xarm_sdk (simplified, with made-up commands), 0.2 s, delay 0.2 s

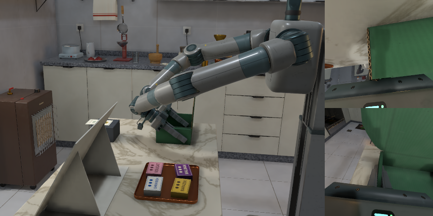R 498 -131 22, -80 -4 -60, -5 100 0, 10. L 482 108 28, -82 -3 -57, 4 -100 0, 10. Base. Camera 342 1572 595, 16 -95 -28, -99 -17 2
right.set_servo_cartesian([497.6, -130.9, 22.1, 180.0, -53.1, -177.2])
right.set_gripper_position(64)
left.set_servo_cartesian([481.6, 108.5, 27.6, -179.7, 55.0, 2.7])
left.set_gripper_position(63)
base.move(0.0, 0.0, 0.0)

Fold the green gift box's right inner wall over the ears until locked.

right.set_servo_cartesian([491.9, -130.5, 16.2, 179.8, -57.1, -176.5])
right.set_gripper_position(42)
left.set_servo_cartesian([479.9, 108.0, 5.2, -179.7, 57.1, 3.3])
left.set_gripper_position(41)
